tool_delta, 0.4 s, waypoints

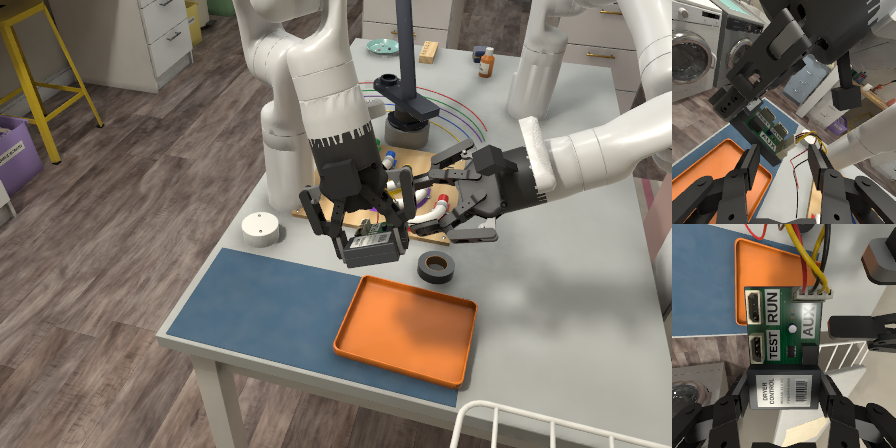R 45 457 497, 28 90 -33, 93 -33 -13, 64. L 116 449 562, -91 41 9, -13 -48 86, 53. Camera 670, 0 65 76, 100 0 0

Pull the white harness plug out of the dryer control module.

R504500495494500500490 L500500500500500456503
